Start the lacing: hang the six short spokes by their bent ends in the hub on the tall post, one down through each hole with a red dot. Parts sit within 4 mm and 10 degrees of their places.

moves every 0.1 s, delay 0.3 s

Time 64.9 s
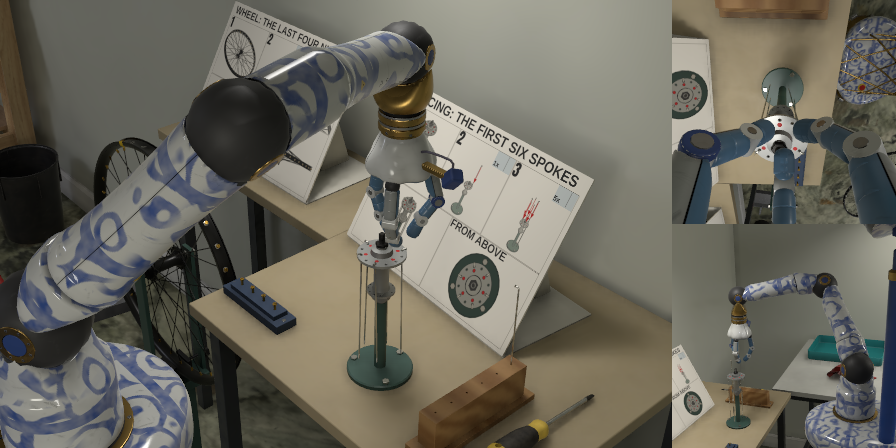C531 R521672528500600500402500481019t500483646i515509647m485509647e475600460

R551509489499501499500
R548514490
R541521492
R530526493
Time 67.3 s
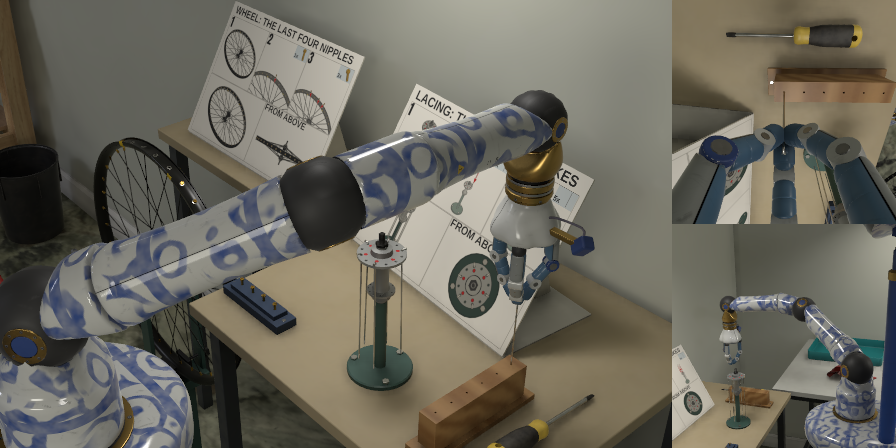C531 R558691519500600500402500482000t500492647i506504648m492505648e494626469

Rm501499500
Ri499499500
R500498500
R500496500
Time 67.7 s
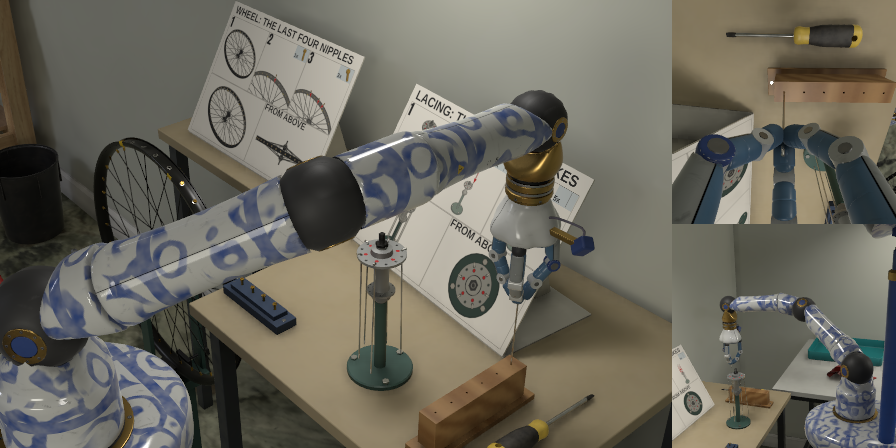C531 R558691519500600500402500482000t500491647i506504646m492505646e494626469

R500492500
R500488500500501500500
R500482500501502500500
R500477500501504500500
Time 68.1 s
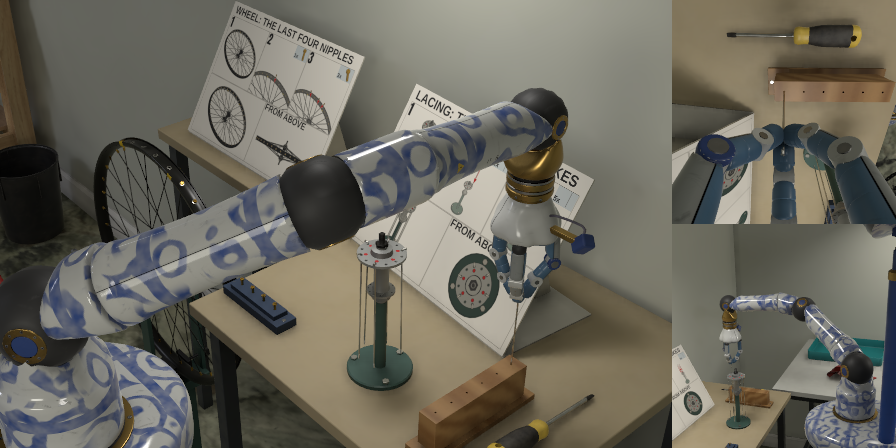C531 R558690519500600500402500483001t500491647i507503647m492505647e494626469

R499472500500508500500
R499469501500513501500
R499468501500520501500
R499468500500528500500
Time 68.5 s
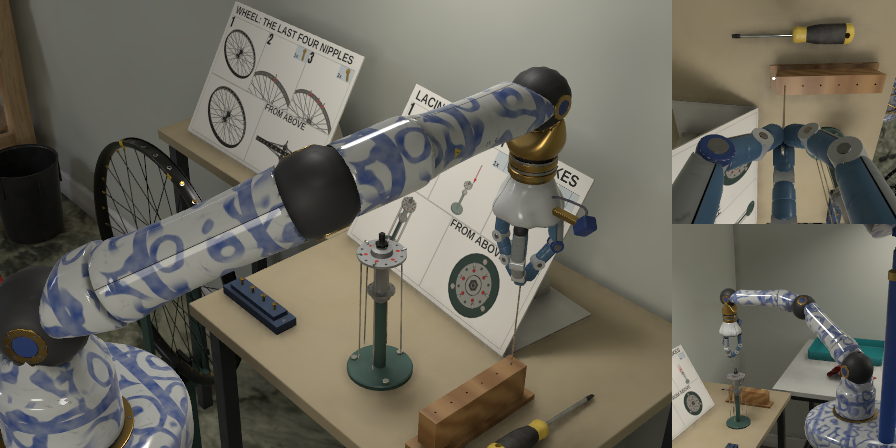C531 R558682519500600501401501487001t500491647i506503647m492504647e493623470

R497468501500535500500
R495468501500541501500
R492470503500545501500
R489471504500548500500
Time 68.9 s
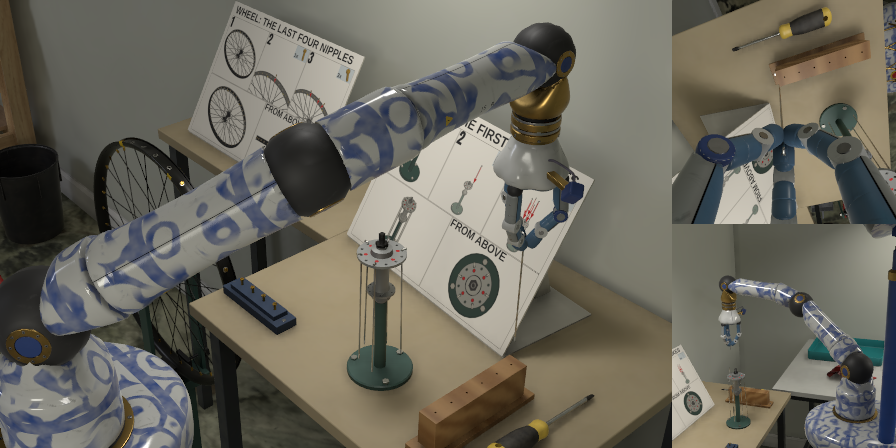C531 R558670519500600500401500515001t500491647i506503647m492504647e490619475

R485473504500550500500e492487504
R482475505500551501500e490486501
R479478506500551501500t500501499e488483499
R476480508500550501500
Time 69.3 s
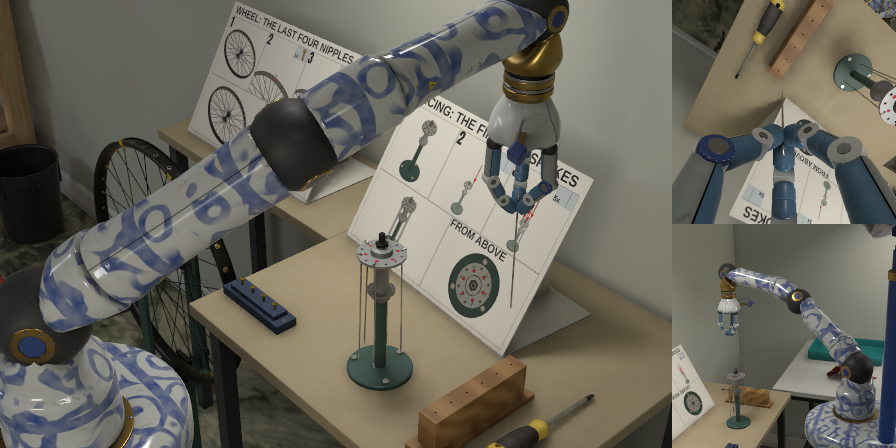C531 R555657520500600500430500571001t500491647i506503647m492504647e487615480

R474482509501551501500
R474484509501550501500
R472486509501550501500
R471487510501549501500
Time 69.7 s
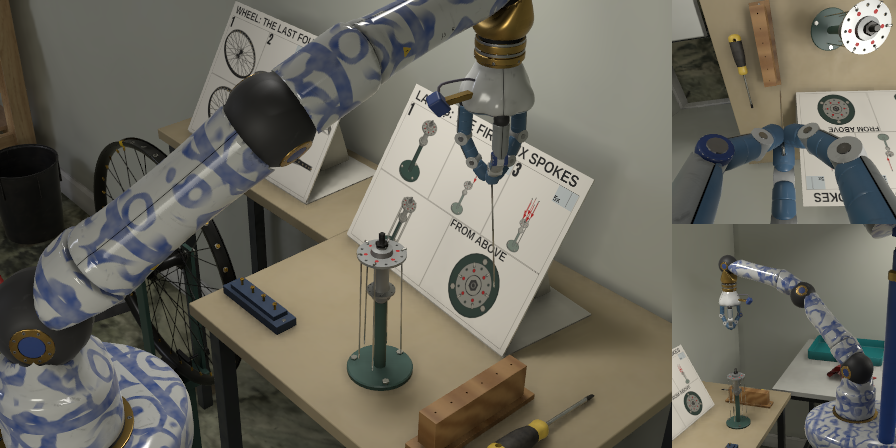C531 R545646524500600500506500600001t500491646i506503647m492504647e481607480

R471489510500546501500
R471491510500542501500
R472494509501536501500e479483496
R473496508501530500500e481485496
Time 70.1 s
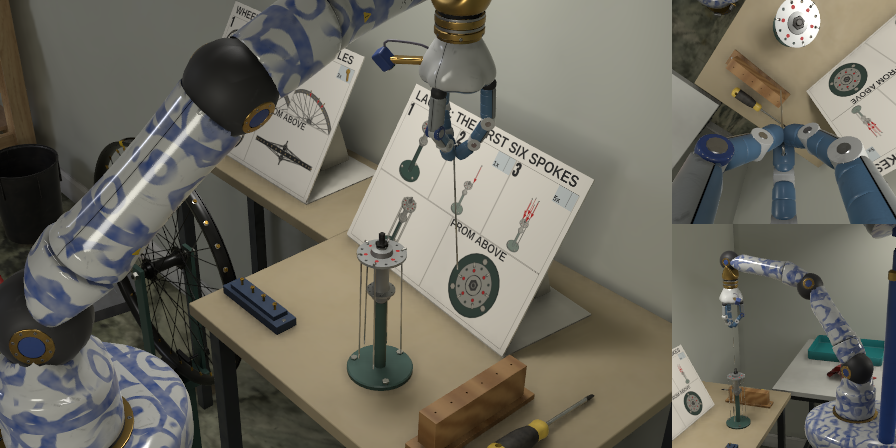C531 R535641527500600500564500577001t500491646i506503647m492504647e472597478

R477498507500522500500
R482500506500515501500t500501500
R487500504500509501500
R492500503500504500500
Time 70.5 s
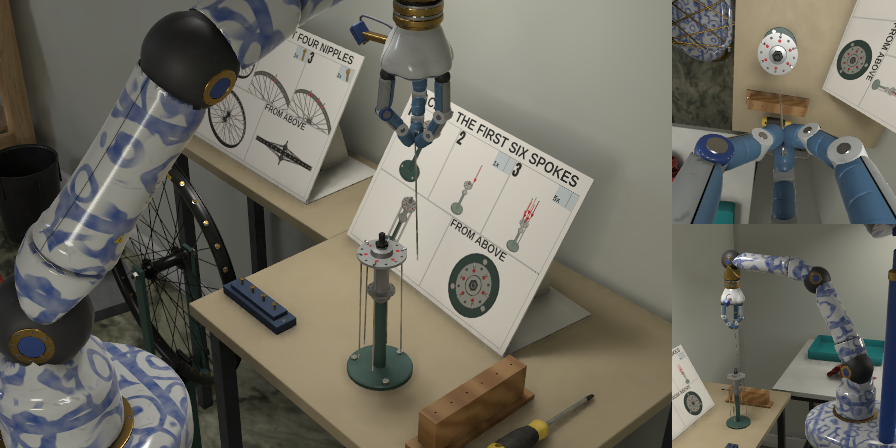C531 R522638531501600500596499529001t500491646i506503647m492504647e463590478

R495500502500502500500
hold
hold
hold
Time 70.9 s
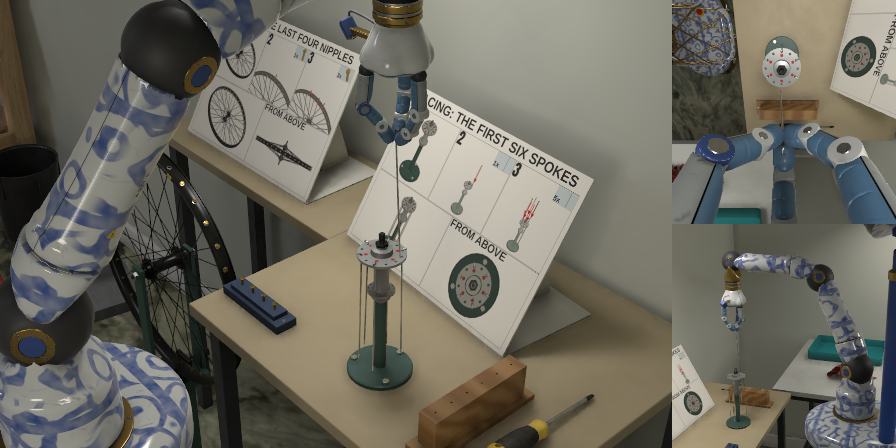C531 R517639533501600500599499517001t500491646i506503647m492504647e458587478

R500501501
R500501502
R499502503
R499503503
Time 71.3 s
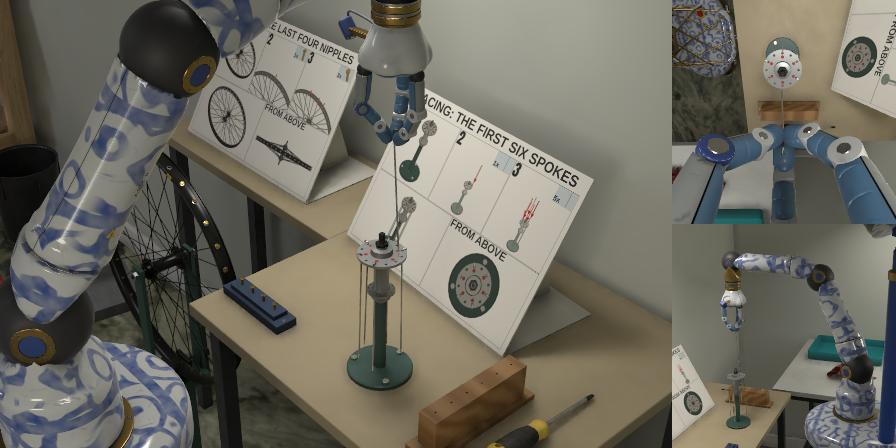C531 R517639533500600500599500516001t500491646i506503647m492504647e458587478

R499505503
R500505502
R500503501
R500501501501500500500
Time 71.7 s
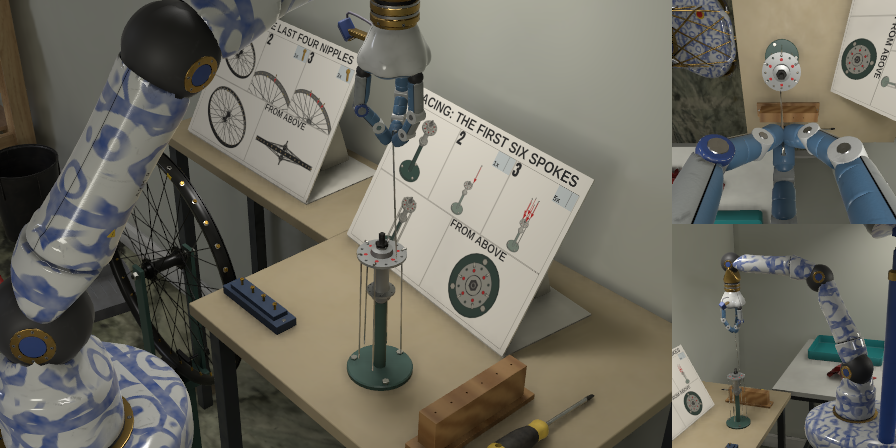C531 R516640534500600500599500516001t500491646i506503647m492504647e458587478

hold
hold
R499500499
R499501499
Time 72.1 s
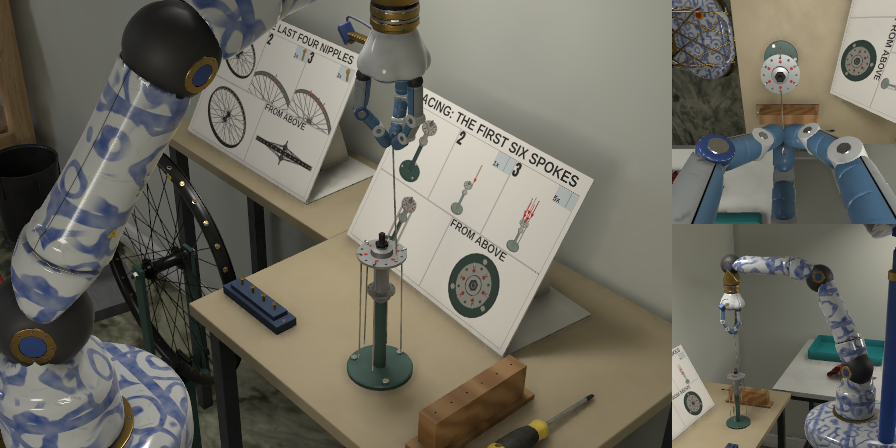C531 R516641535500600500599500516001t500491646i506503647m492504647e458587478

R499503499
R500505500
hold
R500501500
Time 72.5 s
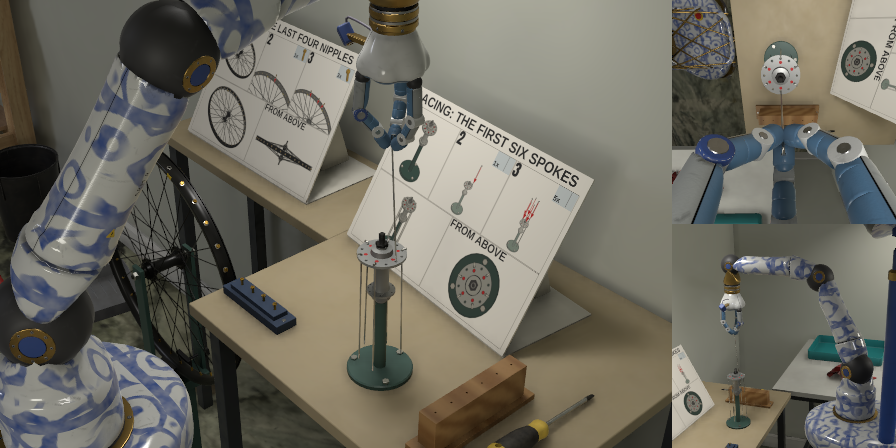C531 R516642535500600500599500517001t500491646i506503647m492504647e458587478

hold
hold
R501514498
R502529497
R502541495
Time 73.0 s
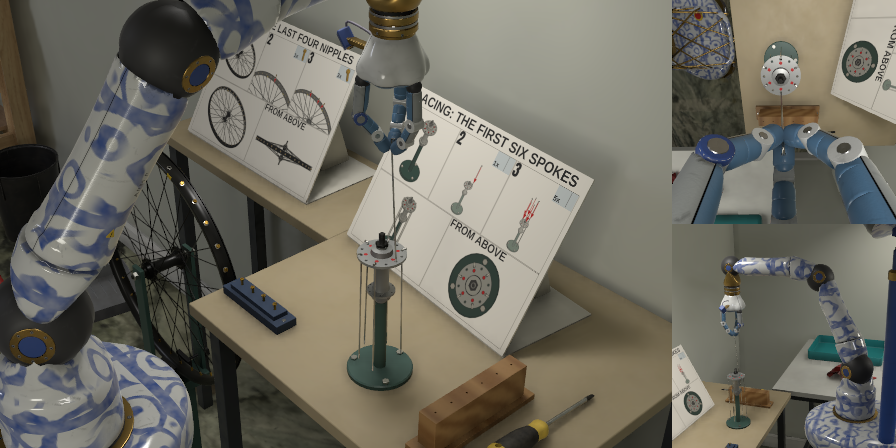C531 R516643535500600500599500516001t500491646i506503647m492504647e458587478

R502548495
R503551495e510505495
R503551495e512507495
R503545495
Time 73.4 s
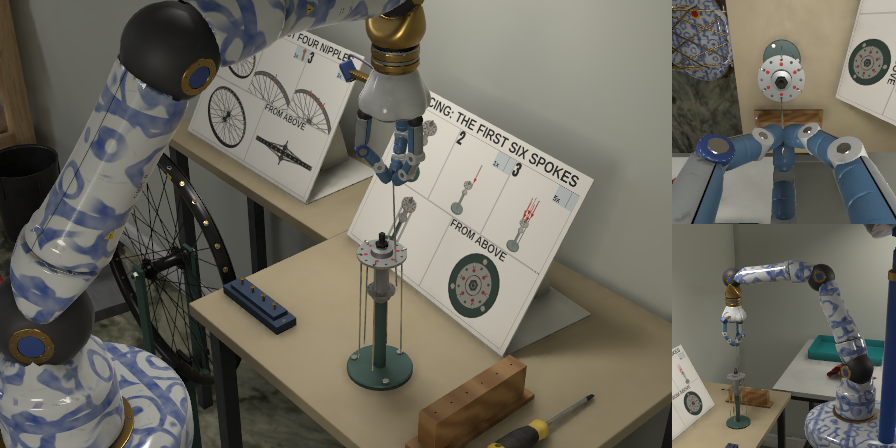C531 R517656533500600500599500516001t500491646i506503647m492504647e458587477

R501537496500501500500
R501526497
R501518498
R501508499
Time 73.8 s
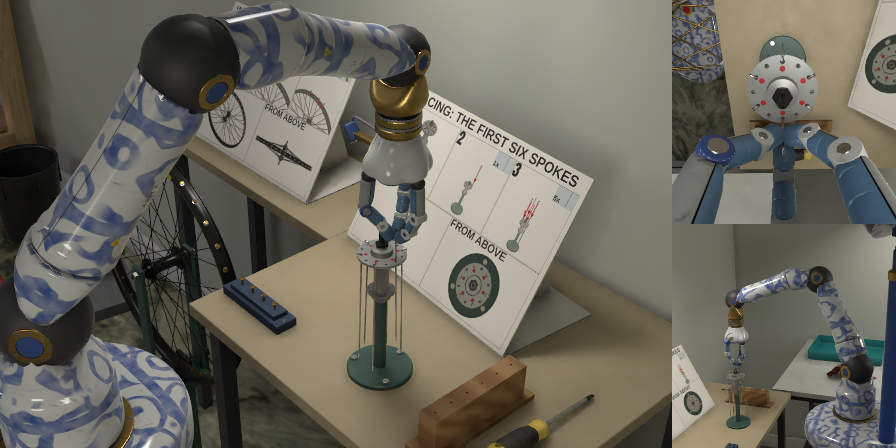C531 R518677531500600500599500516001t500491646i506503647m492504647e463590475

R500502499
hold
hold
R500500500
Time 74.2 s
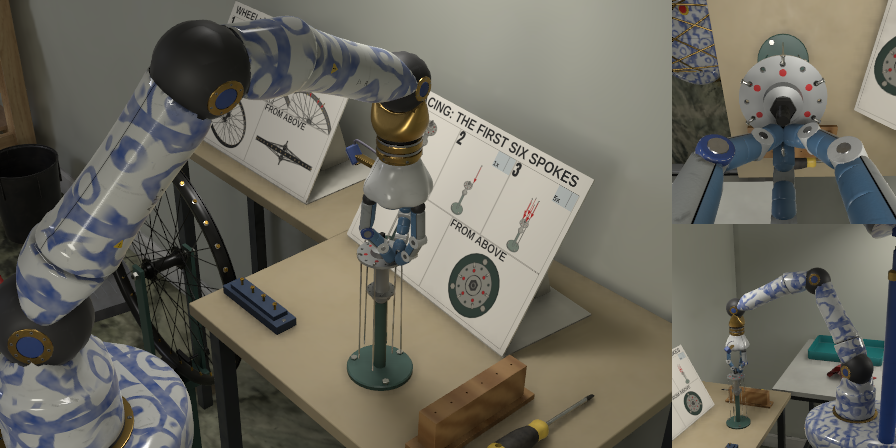C531 R518683531500600500599500516001t500491647i507503647m492504647e465592476

Rt500501500i499500500m501500500
Rt500499500i501500500m499500500
Rt500498500i501501500m499501500
Rt500498500i502501500m498501500
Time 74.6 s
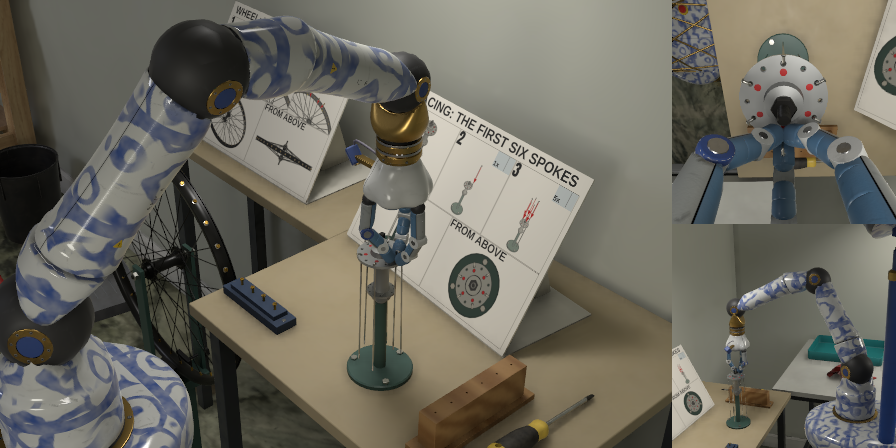C531 R518683531500600500599500516001t500491647i507503647m492504647e465592475

Rt500497500i503502500m497502500
Rt500494500i506504500m495503500
Rt500494500i507504500m494503500
hold
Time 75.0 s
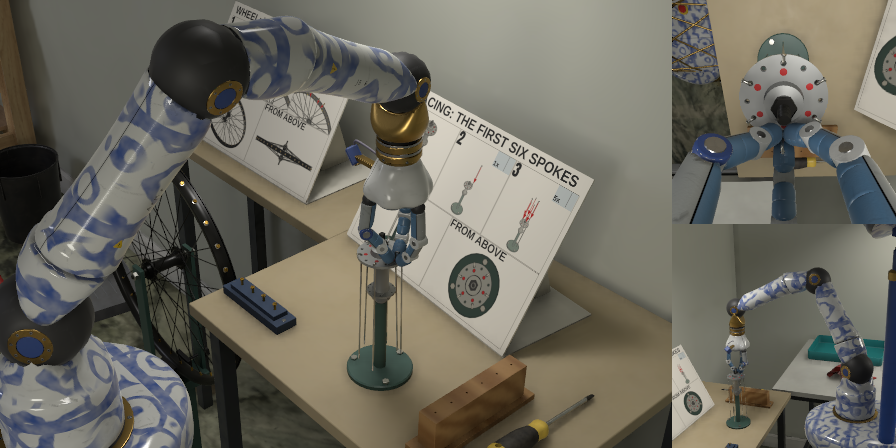C531 R518683531500600500599500516005t500489647i508504647m491505647e465592475

Rt500498500i503502500m498501500
hold
hold
hold
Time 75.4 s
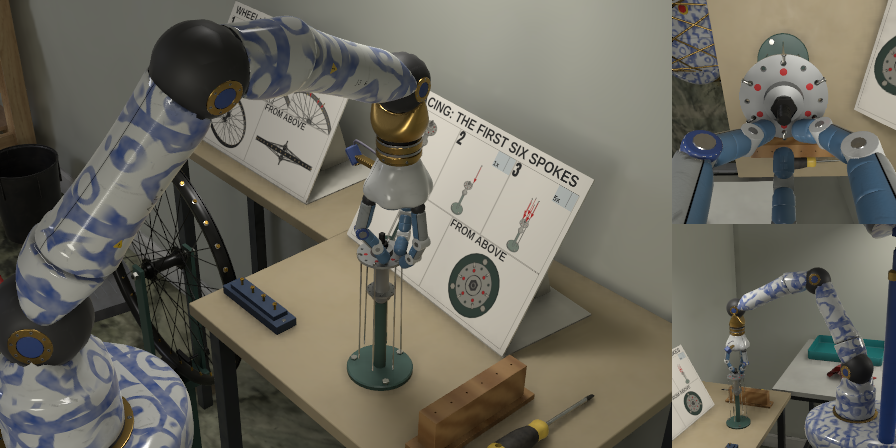C531 R518683531500600500599500516017t500483647i514508647m485508647e465592475

Re496498504
Re492495510
Re490495513
R500499500e490495512
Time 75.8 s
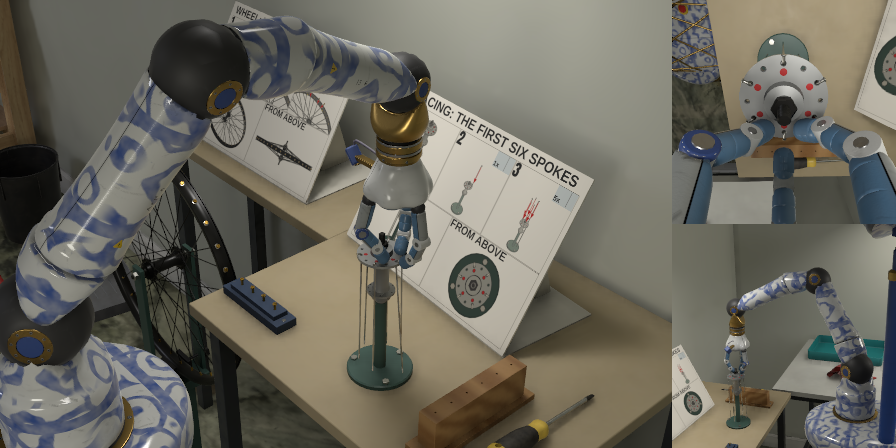C531 R518683531500600500599500516019t500483647i515509647m485508647e465592475

R500491500e490495507
R499480500
R496471499501500498500
R493465497502500496500
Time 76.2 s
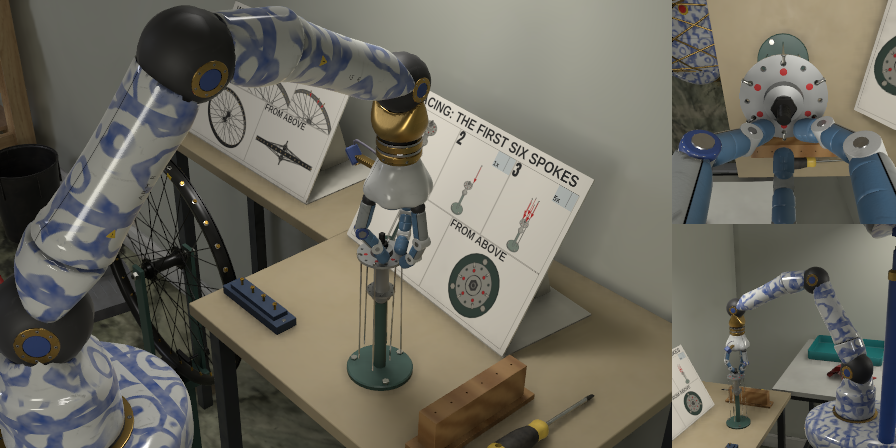C531 R518683531500600500599500516019t500483647i515509647m485508647e462590480

R483464494506500491500
R473469490510499486500
R465475487513499482500
R463480487514500481500
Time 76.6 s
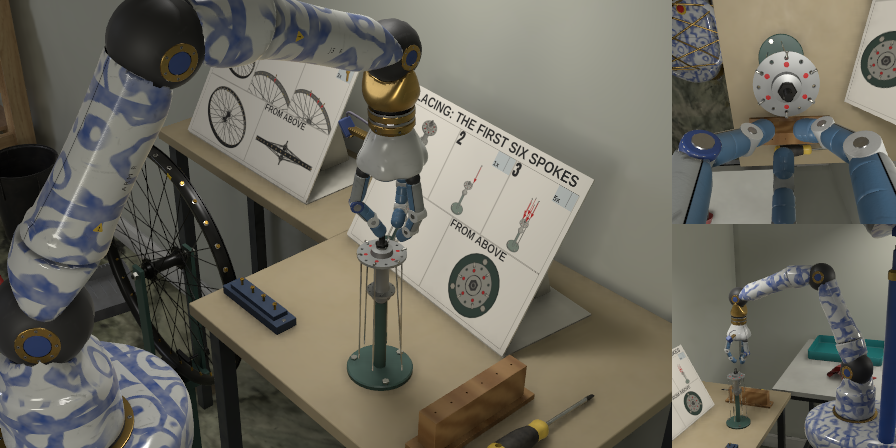C531 R516670530504600503599495516019t500483647i515509647m485508647e455585479

R466485488514500481500
R471487489513500481500
R477489490512500484500
R482492492509500488500
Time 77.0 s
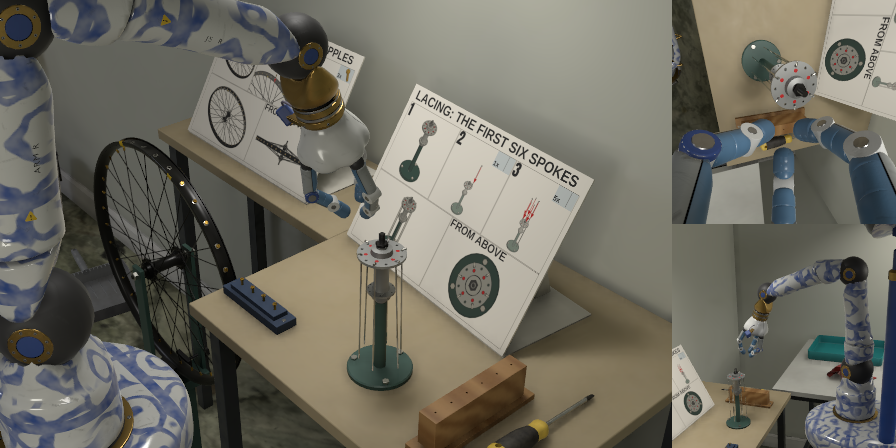C531 R504661526527594519595470513019t500483647i515509647m485508647e421576473

R491496495505500493500
R497498499
hold
R500500500500500500500
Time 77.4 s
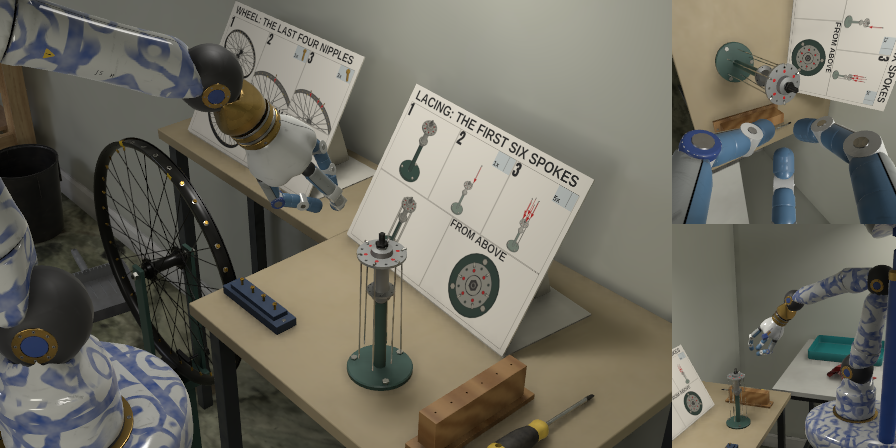C531 R494656522550579535584445505019t500483647i515509647m485508647e394579469

hold
hold
hold
hold
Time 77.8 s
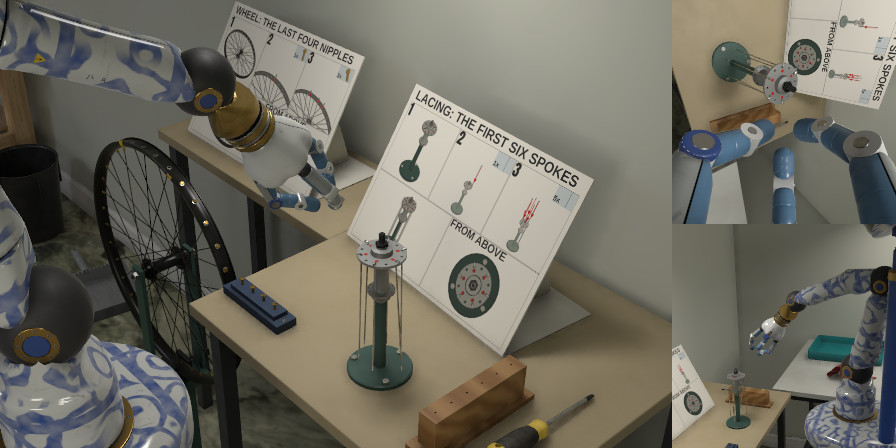C531 R494655522551579535583444505019t500483647i515509647m485508647e392580468

hold
hold
hold
hold
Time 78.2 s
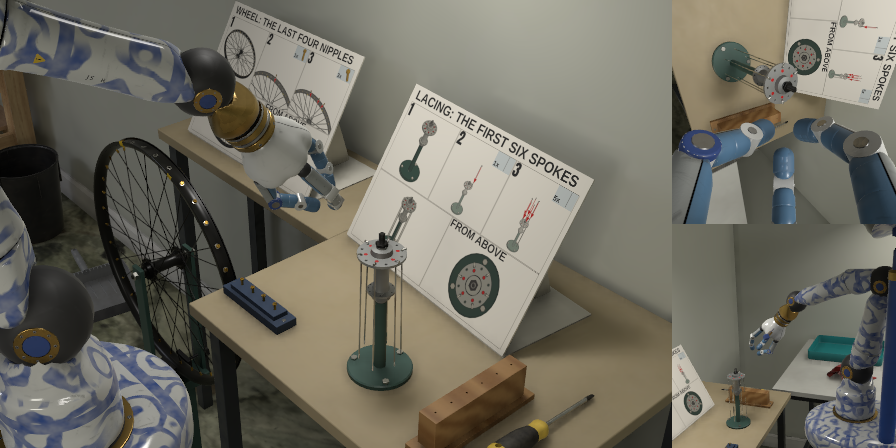C531 R494655522551579535583444505019t500483647i515509647m485508647e392580468

hold
hold
hold
hold
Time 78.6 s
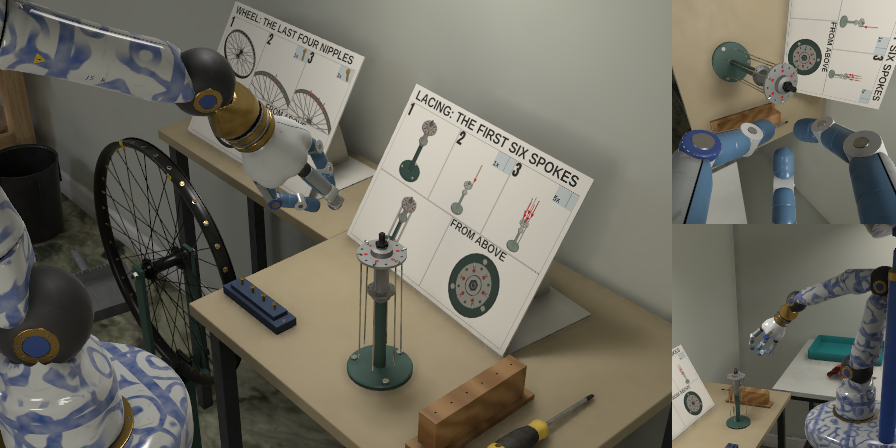C531 R494655522551579535583444505019t500483647i515509647m485508647e392580468

hold
hold
hold
hold
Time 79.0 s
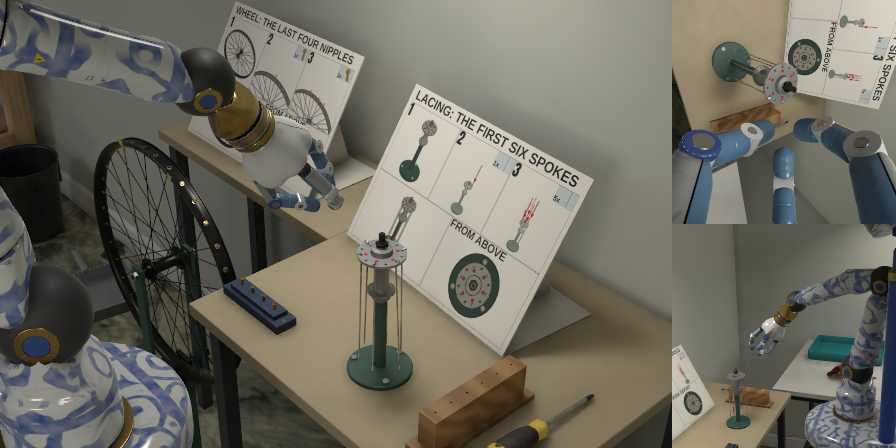C531 R494655522551579535583444505019t500483647i515509647m485508647e392580468

hold
hold
hold
hold
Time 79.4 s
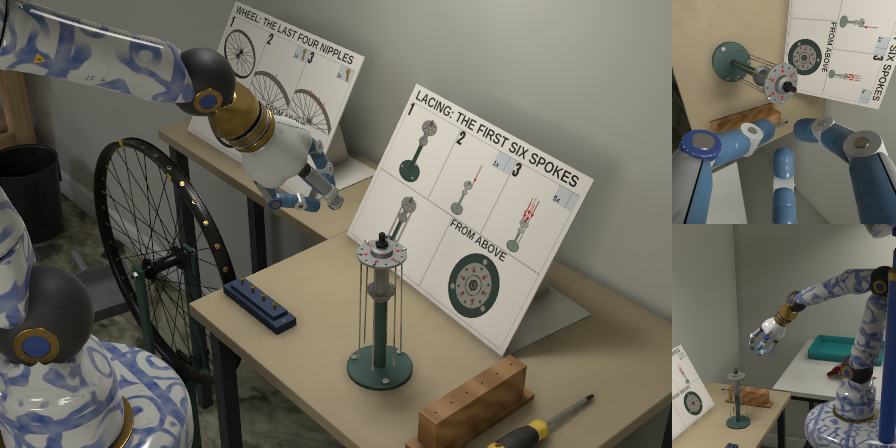C531 R494655522551579535583444505019t500483647i515509647m485508647e392580468

hold
hold
hold
hold
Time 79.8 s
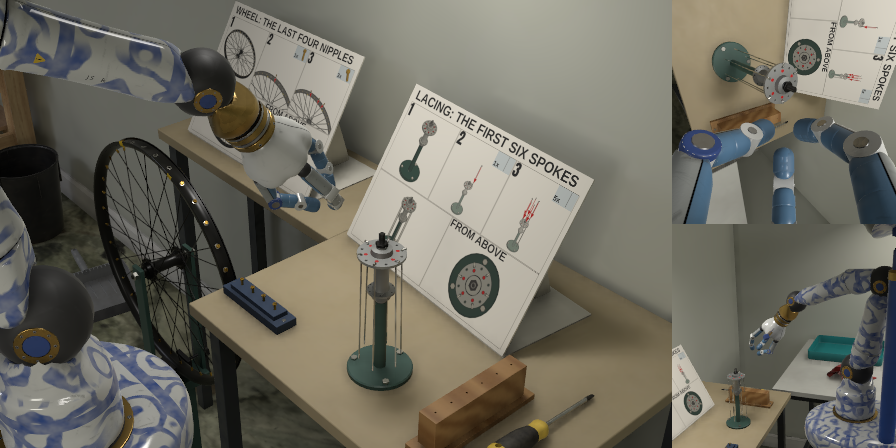C531 R494655522551579535583444505019t500483647i515509647m485508647e392580468

hold
hold
hold
hold
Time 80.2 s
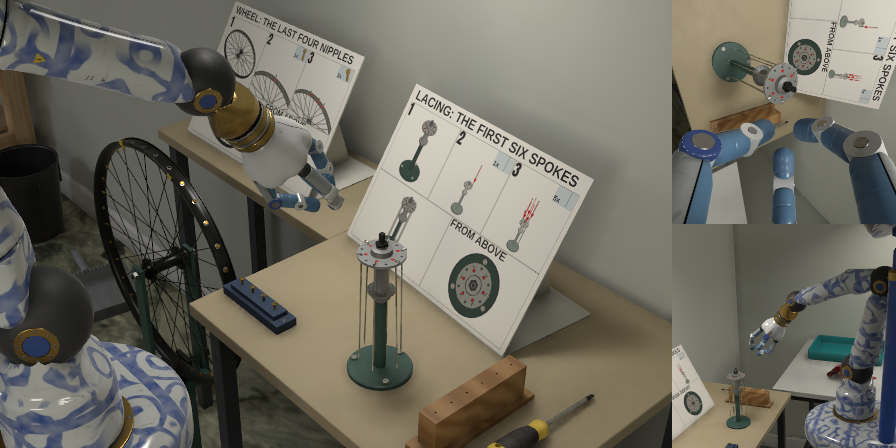C531 R494655522551579535583444505019t500483647i515509647m485508647e392580468

hold
hold
hold
hold
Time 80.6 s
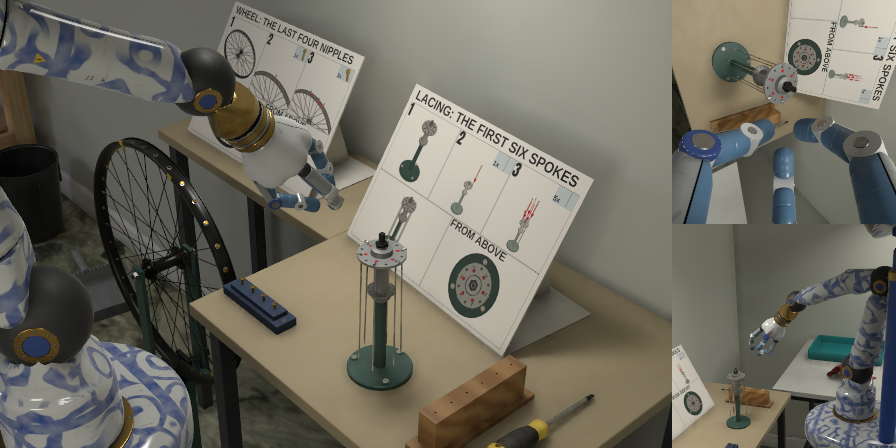C531 R494655522551579535583444505019t500483647i515509647m485508647e392580468

hold
hold
hold
hold
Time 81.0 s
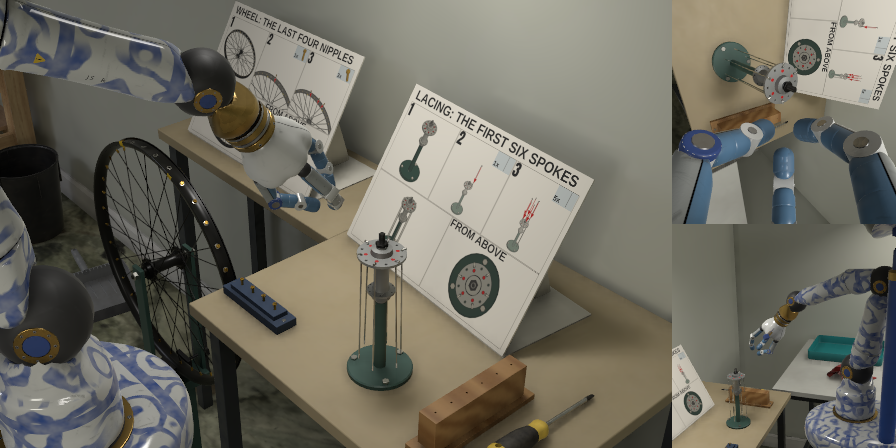C531 R494655522551579535583444505019t500483647i515509647m485508647e392580468

hold
hold
hold
hold
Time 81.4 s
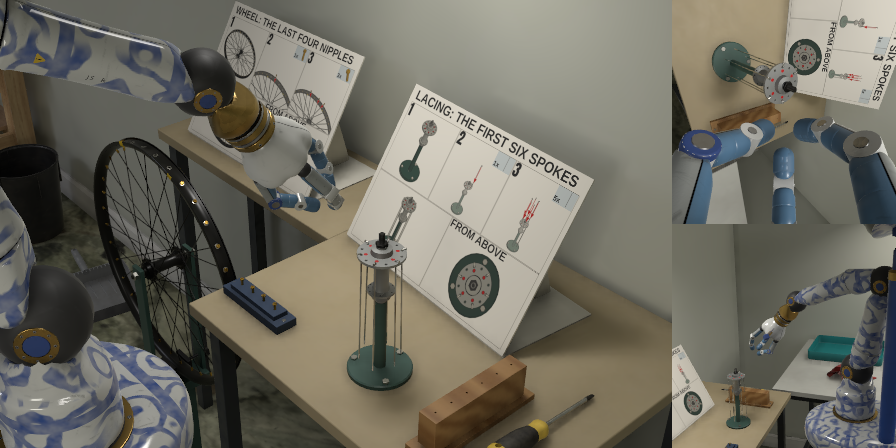C531 R494655522551579535583444505019t500483647i515509647m485508647e392580468

hold
hold
hold
hold
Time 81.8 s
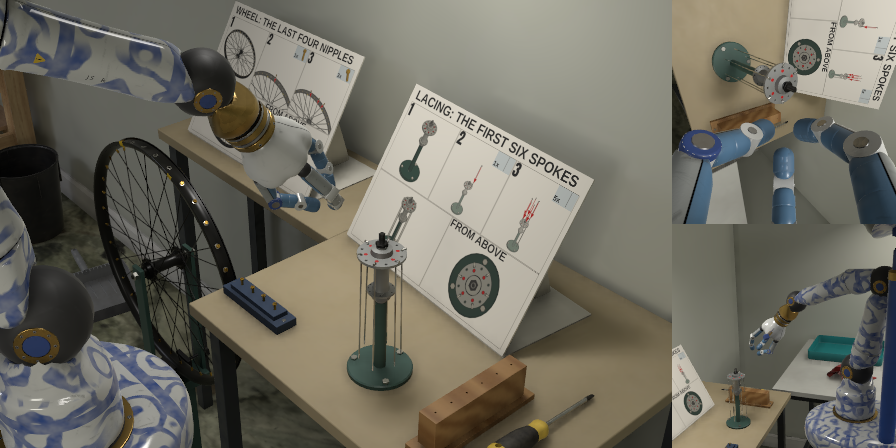C531 R494655522551579535583444505019t500483647i515509647m485508647e392580468

hold
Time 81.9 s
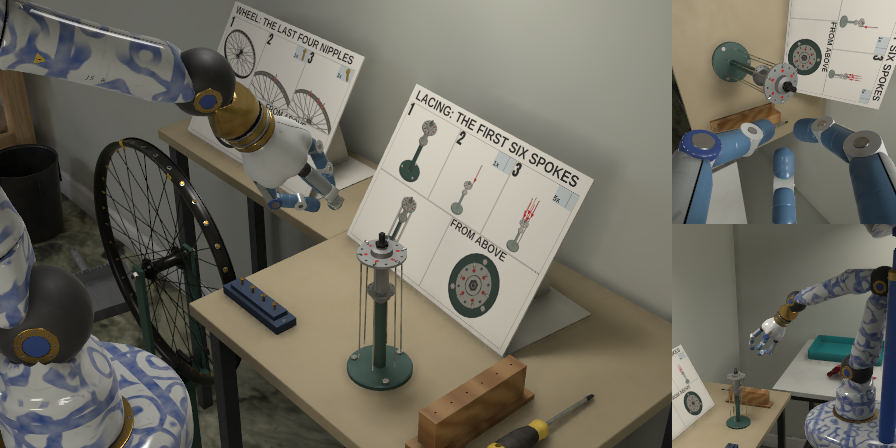C531 R494655522551579535583444505019t500483647i515509647m485508647e392580468

hold
hold
hold
hold
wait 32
done
